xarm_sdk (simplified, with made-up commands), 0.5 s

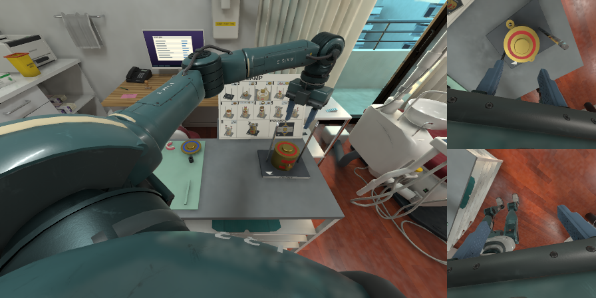R 373 -304 476, 0 0 -100, 0 -100 0, 110. L 587 170 230, 0 -1 -100, -7 -100 1, 56. Base. Head 42 45. Camera 90 54 541, 52 47 -71, 67 -74 0
right.set_servo_cartesian([373.2, -303.5, 475.7, -180.0, 0.0, -0.1])
right.set_gripper_position(850)
left.set_servo_cartesian([586.8, 169.6, 229.6, 179.5, -0.3, -4.2])
left.set_gripper_position(437)
base.move(0.0, 0.0, 0.0)
head.move(42.1, 45.0)

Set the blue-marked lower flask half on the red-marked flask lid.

right.set_servo_cartesian([372.9, -303.1, 475.6, -180.0, 0.0, -0.1])
left.set_servo_cartesian([491.4, 259.1, 253.9, 179.6, 0.1, -4.2])
left.set_gripper_position(850)
base.move(0.0, -0.1, 0.0)
